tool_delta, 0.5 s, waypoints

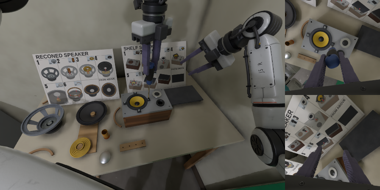R 215 284 461, -37 78 51, 62 62 -49, 57. L 31 242 376, 0 100 0, 75 0 66, 33. Base. Head 18 46. Camera 535, 0 72 70, 100 0 0

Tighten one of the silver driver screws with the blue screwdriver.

R500500500 L500500503500500589468 B500500500 E500500
